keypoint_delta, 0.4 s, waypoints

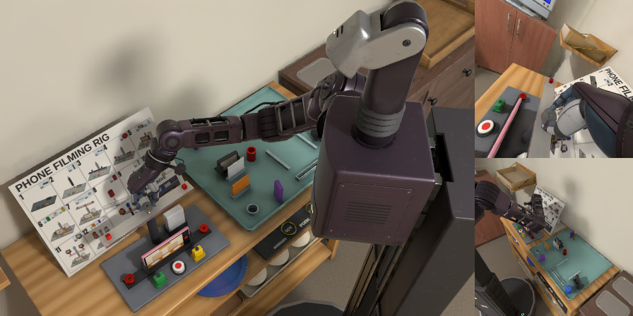R -241 995 698, 6 98 -19, -91 -2 -41, 11, tips 15 23 104, 14 56 106, 5 38 52, -9 36 47, -18 35 43. Base. Camera 1184, -1 76 65, 100 1 0

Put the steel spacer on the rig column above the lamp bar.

R500510500490500496510501505t501517495i502482494m500500500r500500500l500500500 B500500500
